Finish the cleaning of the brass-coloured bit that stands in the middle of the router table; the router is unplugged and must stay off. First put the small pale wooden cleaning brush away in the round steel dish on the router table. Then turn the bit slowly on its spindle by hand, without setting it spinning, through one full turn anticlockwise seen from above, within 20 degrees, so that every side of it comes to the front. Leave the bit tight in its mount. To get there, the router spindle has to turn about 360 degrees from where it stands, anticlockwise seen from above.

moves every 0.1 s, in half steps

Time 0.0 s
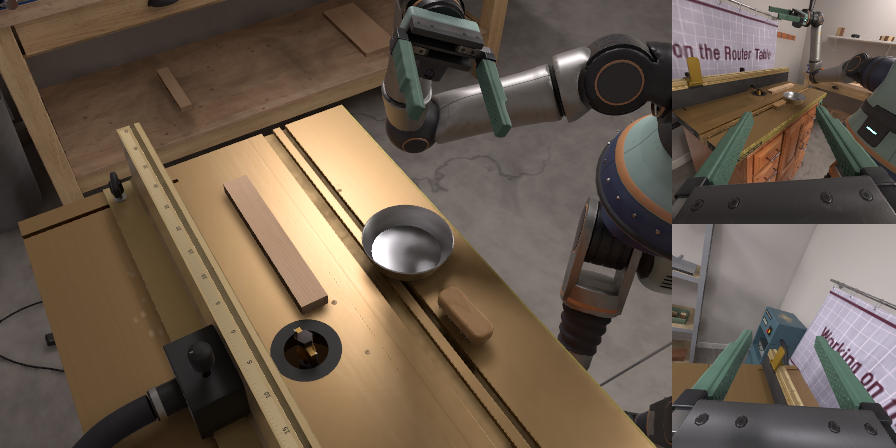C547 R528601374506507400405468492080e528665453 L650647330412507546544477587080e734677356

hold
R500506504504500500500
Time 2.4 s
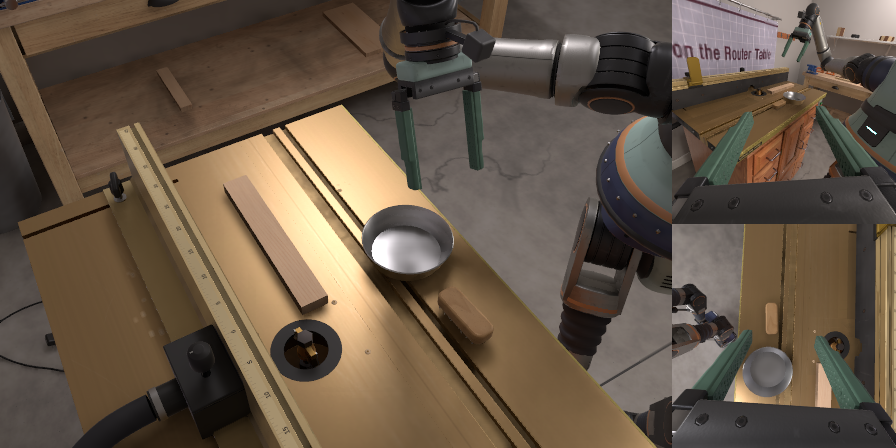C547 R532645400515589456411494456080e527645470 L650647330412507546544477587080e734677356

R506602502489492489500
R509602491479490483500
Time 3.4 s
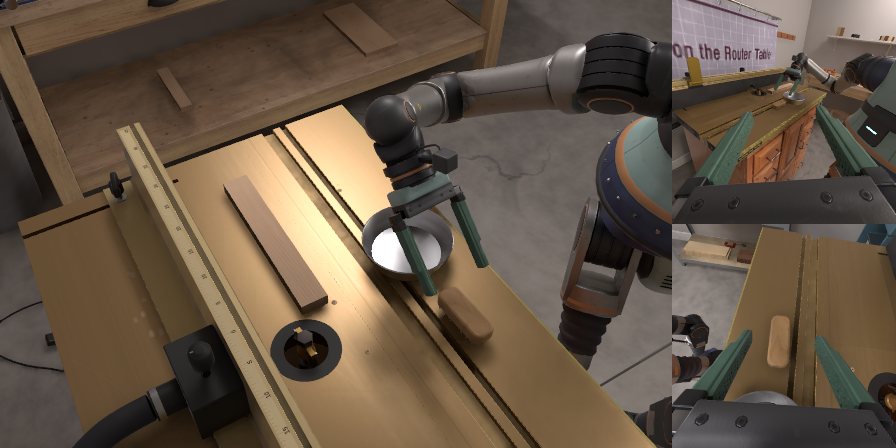C547 R539684391538568437415500448080e546676484 L650647330412507546544477587080e734677356

hold
hold
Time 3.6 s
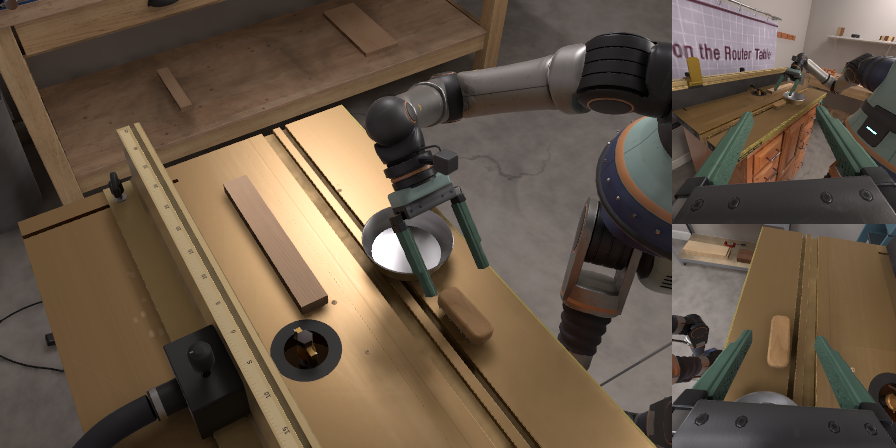C547 R539684391538568437415500448080e546676484 L650647330412507546544477587080e734677356

R506518496e502498506
R511540489
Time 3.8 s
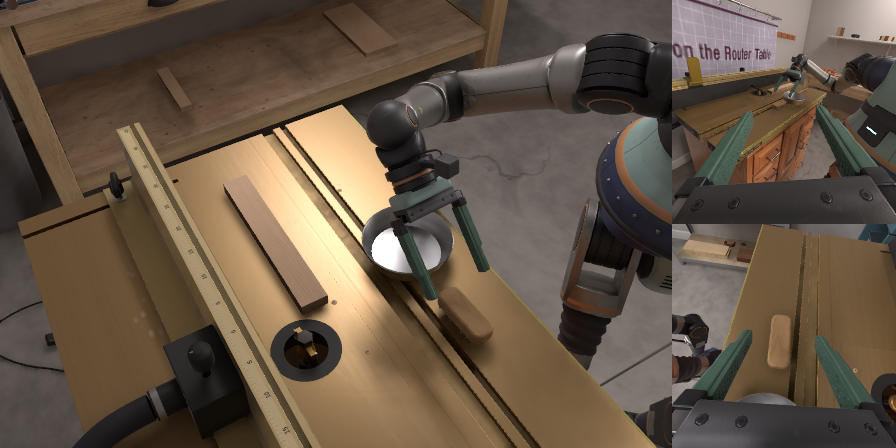C547 R540687390538568438415500448080e546676485 L650647330412507546544477587080e734677356

R515556485
R515558481
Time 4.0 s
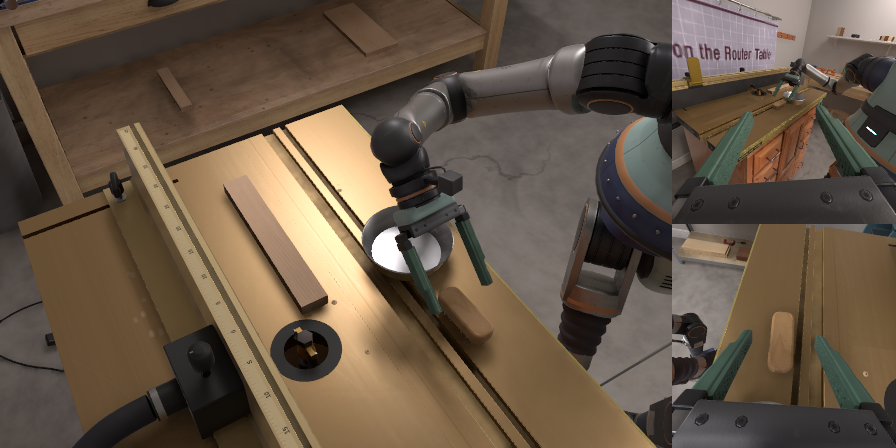C547 R541691389538568438415500448080e547677485 L650647330412507546544477587080e734677356

R515552481
R511542483500500500488
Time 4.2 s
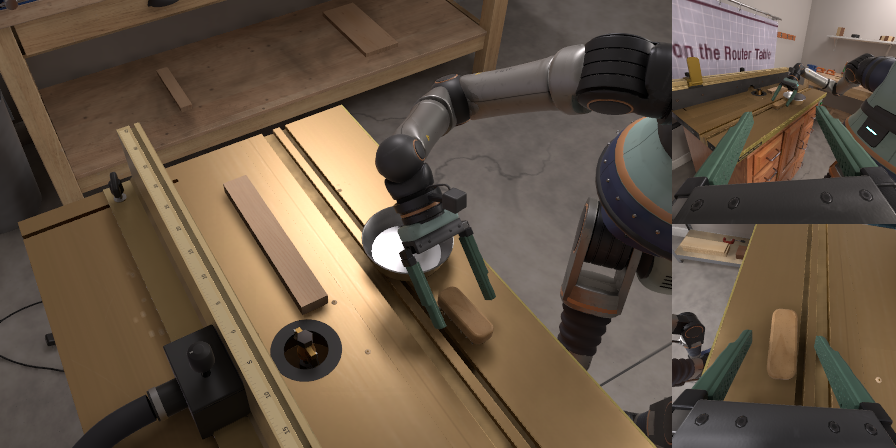C547 R544698386538568438415500448080e549679485 L650647330412507546544477587080e734677356

R507530488
R505518492
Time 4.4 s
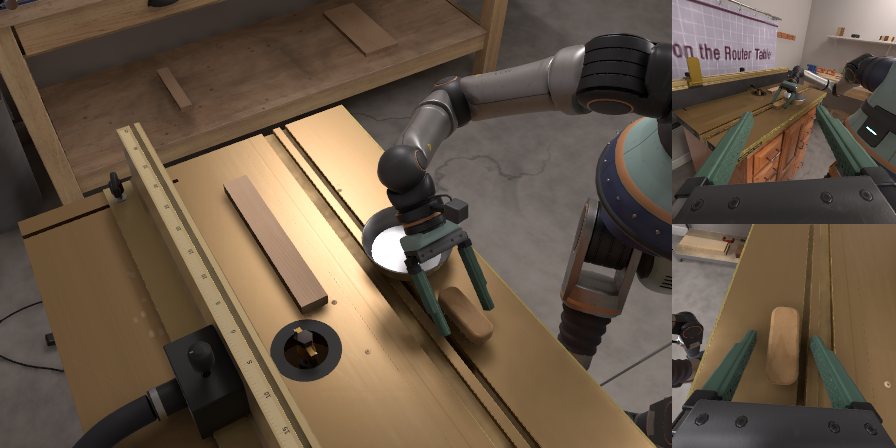C547 R544701385538568438415500447068e549679485 L650647330412507546544477587080e734677356

R504508496
hold
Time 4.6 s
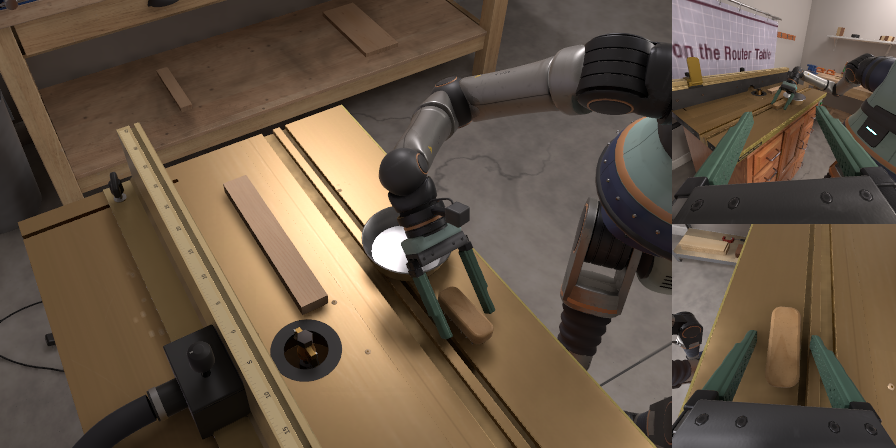C547 R544702385538568438415500447068e549680485 L650647330412507546544477587080e734677356

R500500500
R500500500500500500461
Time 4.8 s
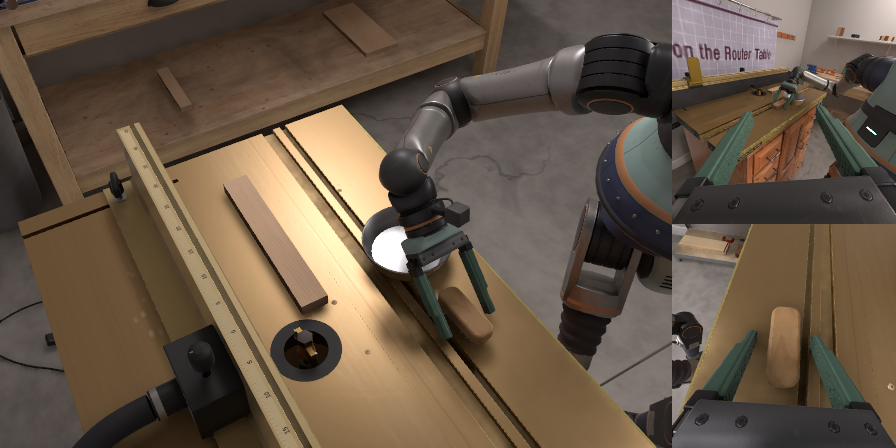C547 R544702385538568438415500447067e549680485 L650647330412507546544477587080e734677356

hold
hold
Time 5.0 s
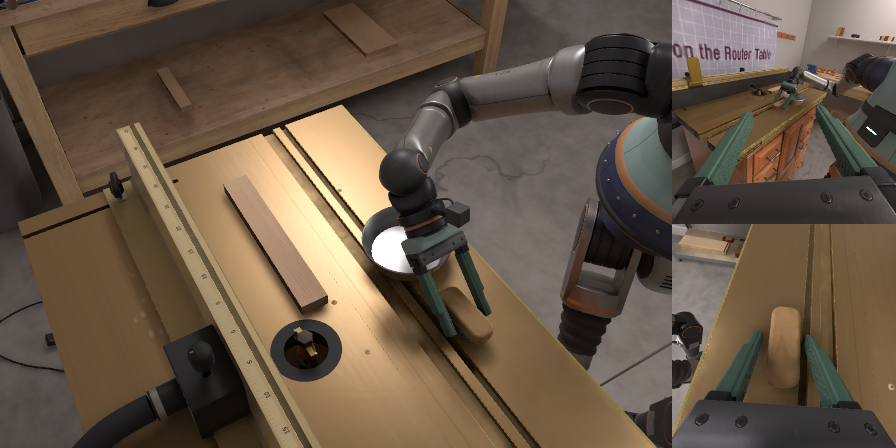C547 R545702385538568438415500447054e549680485 L650647330412507546544477587080e734677356

hold
hold
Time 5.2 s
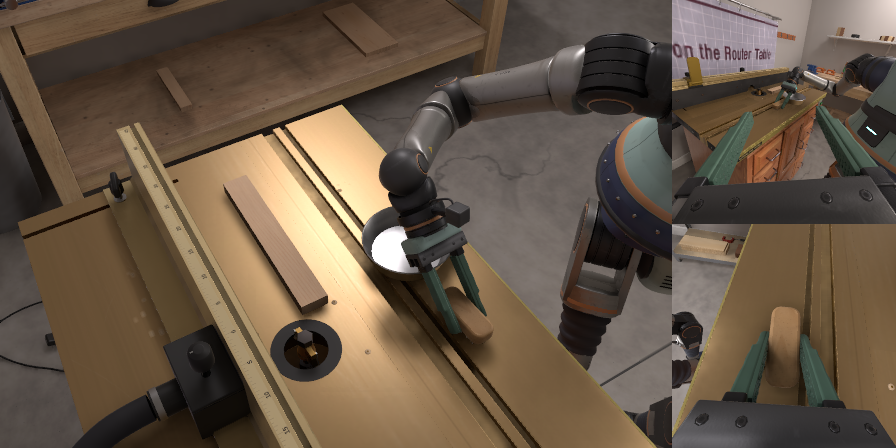C547 R545702385538568438415500447036e549680485 L650647330412507546544477587080e734677356

hold
hold
hold
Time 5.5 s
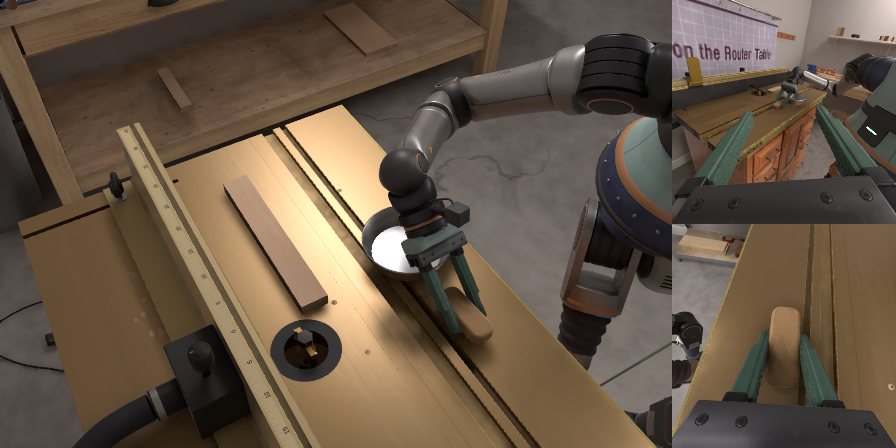C547 R545702385539568438415500447035e549680485 L650647330412507546544477587080e734677356

R500480500500502500490
R498456502500504500500
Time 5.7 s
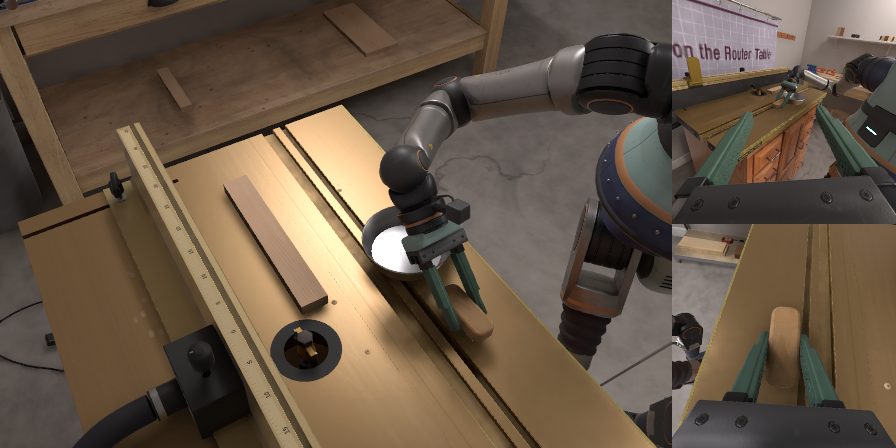C547 R544700385538568437415500448035e549679485 L650647330412507546544477587080e734677356

R493434510500514500500
R485424521500526500500
